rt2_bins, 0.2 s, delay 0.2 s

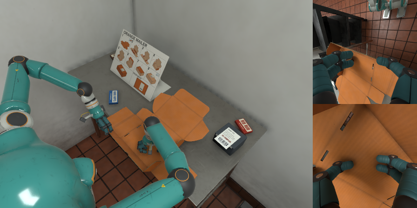R 475 -28 2, 1 1 -100, -71 71 0, 48, tips 0 -33 129, 12 32 130, -12 32 130. L 342 155 99, -1 -59 -81, 2 81 -59, 48, tips 0 33 129, 12 -32 131, -12 -32 131. Base. Camera 115 -438 972, 46 49 -74, 74 -67 2

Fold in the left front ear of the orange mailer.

0 128 128 128 128 128 128 156 128 128 128 128 128 128 128 128 128 135 130 112 128 128 128 157 128 128 128 128 128 128 128 128 128 128 128 128
